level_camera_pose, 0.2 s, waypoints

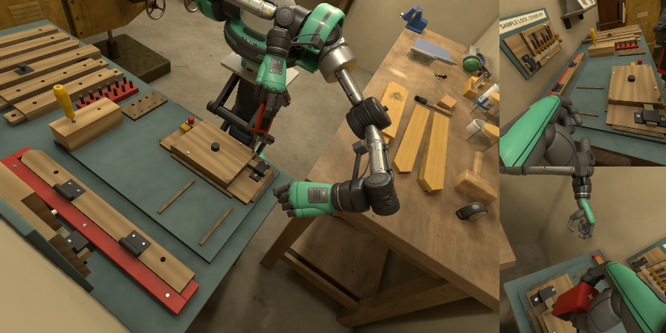R 153 455 588, 0 100 -2, -5 -2 -100, 36, tips 13 21 124, 23 71 125, 6 72 125, -10 43 56, -22 41 51. L 216 525 342, -4 93 36, 100 3 3, 12, tips 18 -28 107, 18 -66 108, 7 -44 74, -10 -40 66, -21 -39 59. Base. Camera 1515, 16 77 62, 98 -21 0
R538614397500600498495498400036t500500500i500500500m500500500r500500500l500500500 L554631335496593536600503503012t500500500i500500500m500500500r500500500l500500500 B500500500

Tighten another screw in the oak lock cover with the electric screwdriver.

R538615397500600499495499400020t505530491i499486497m499486496r500499500 L554631335495593535600503504012t500500501i500501501l500500499
